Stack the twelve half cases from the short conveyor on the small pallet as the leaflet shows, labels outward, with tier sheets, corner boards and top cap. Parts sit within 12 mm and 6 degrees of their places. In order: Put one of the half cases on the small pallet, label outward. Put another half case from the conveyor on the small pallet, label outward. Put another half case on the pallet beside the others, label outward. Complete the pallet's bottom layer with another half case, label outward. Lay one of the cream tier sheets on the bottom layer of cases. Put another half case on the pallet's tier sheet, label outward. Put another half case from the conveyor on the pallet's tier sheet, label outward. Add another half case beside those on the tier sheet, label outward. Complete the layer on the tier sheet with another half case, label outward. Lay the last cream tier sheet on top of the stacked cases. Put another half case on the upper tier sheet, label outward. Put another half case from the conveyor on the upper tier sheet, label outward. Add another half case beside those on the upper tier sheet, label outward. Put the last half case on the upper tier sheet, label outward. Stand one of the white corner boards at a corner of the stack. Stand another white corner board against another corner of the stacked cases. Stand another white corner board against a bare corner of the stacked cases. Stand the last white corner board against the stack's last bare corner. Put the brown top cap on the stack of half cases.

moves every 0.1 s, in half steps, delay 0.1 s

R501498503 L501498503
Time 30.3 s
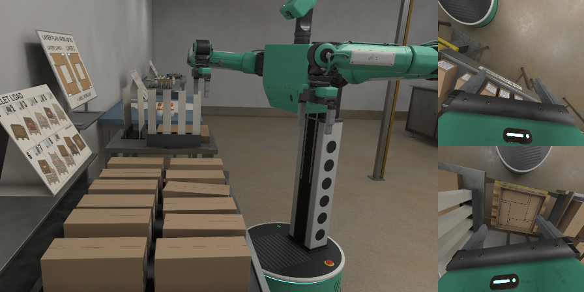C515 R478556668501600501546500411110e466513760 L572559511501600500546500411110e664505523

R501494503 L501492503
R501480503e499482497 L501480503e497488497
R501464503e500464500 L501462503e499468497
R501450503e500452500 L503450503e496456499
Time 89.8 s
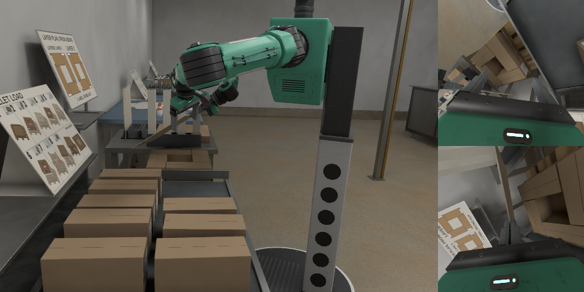C515 R467581662415553504552584483002e525505740 L466575586496591541436529429100e489514473

R557556480511488539500e562644505
R560556479511486539500e574636499
R560556479511488539500e573620495
R557558480509488536500e568604486
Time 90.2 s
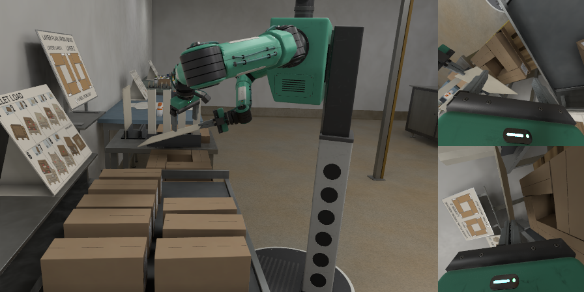C515 R479593657404529498529596493002e538536741 L466575586496591541436529429100e489513473

R553560480508488533500e554584478
R543564483507490526500e540570475
R531566487505494519500e539562472
R517566494503496510500e531550476
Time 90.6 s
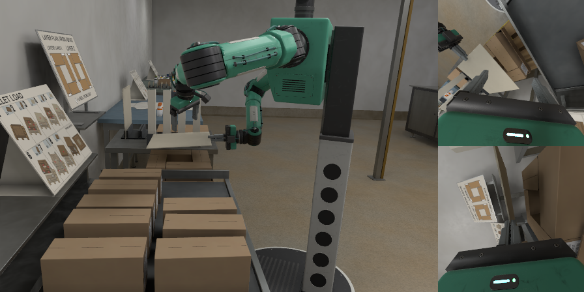C515 R490606653401506492506600499002e550555737 L466575586496591541436529429100e489514473

R509560499500498504500e515534478
R502542501e501520481
R502528501
R502512501
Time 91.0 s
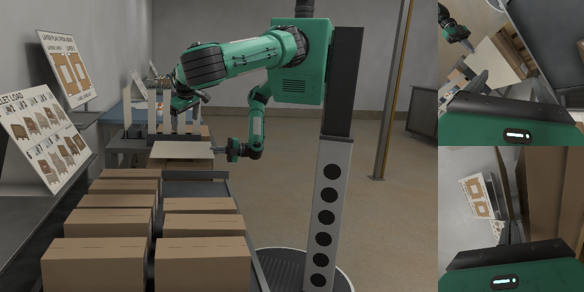C515 R492618652401501490501600500002e554563732 L466575586496591541436529429100e489514473

hold
hold
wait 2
R500498500
hold
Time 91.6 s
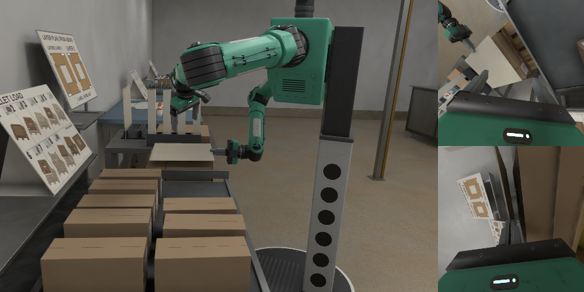C515 R492620652401501490501600500002e554563732 L466575586496591541436529429100e489513473

hold
hold
R503502499
R503506497
R505512498
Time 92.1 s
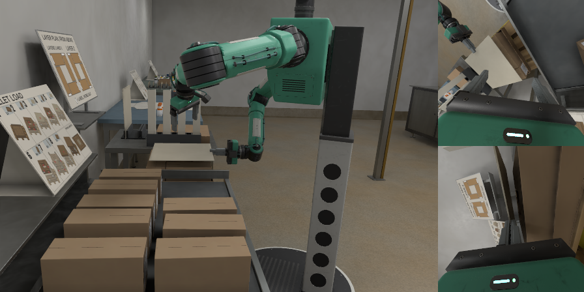C515 R492620652401501490501600500002e554564731 L466575586496591541436529429100e489513473

R508518497499498502500
R508522497
R505522498
R504518500499500502500
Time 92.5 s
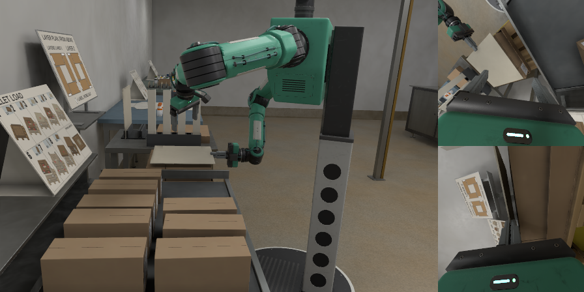C515 R493624651401500489500600500002e555566729 L466575586496591541436529429100e489513473

R504514500
R503510499
R502506501500500500516
hold
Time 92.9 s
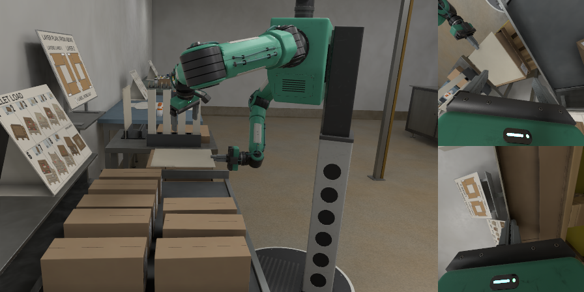C515 R494628650401500489500600500002e555568728 L466575586496591541436529429100e489513473

hold
hold
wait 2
R510498502
R521498502e501498503
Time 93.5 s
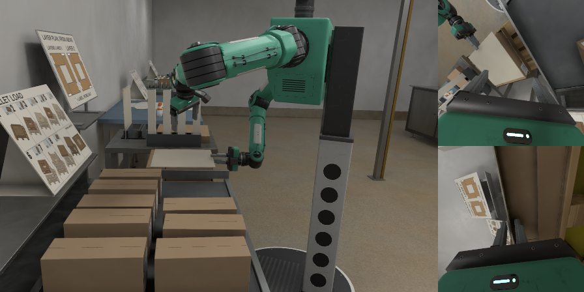C515 R494628650401500489500600500018e555568727 L466575586496591541436529429100e489513473

R527498502
R525496503500500500482
R516496502
hold
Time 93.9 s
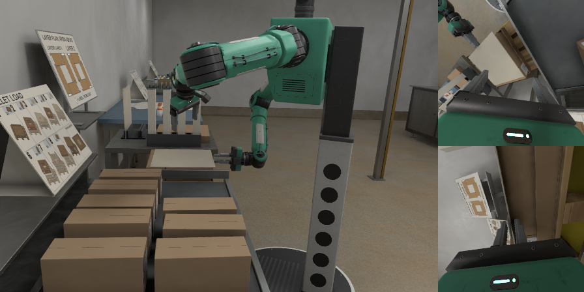C515 R498628651401500489500600500008e557568728 L466575586496591541436529429100e489513473

R500496500
R493496502
R487498501
R481500499
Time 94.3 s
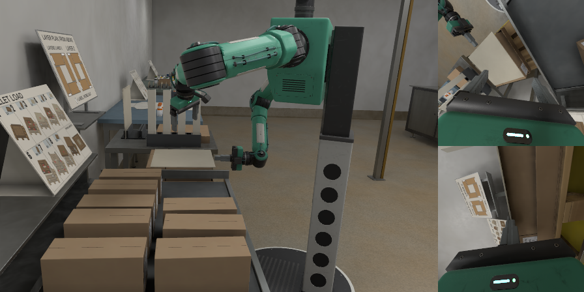C515 R497627651401500489500600500000e556567729 L466575586496591541436529429100e489513473

R480498496
R480498496
R484498498
R487498499
